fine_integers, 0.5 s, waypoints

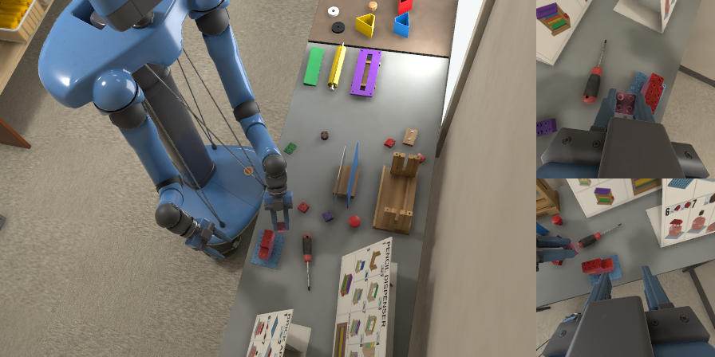R 493 -358 226, 66 16 -73, 25 -97 0, 50. L 581 -170 131, 40 -54 -74, -80 -60 0, 30. Base. Camera 1080 -596 1779, -35 30 -89, 81 57 -13
49300,-35843,22607,-28227,-3542,-11114,5050,58069,-16967,13150,23807,-11952,9177,3034,0,0,0

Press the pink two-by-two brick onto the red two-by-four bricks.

49337,-35823,22532,-28219,-3545,-11115,5050,56893,-27097,13350,21275,-14843,8222,0,23,9,6
